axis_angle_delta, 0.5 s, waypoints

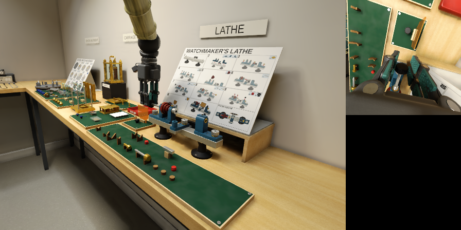R 854 94 122, 0 1 -100, 100 -9 0, 31. Base. Camera 312 -523 305, 72 63 -29, 67 -74 3

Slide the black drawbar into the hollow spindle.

position: -0.2 -2.2 -0.1; rotation: -0.78 0.46 -0.43 0.1; gripper: 0.1
base: 0.0 0.0 0.0
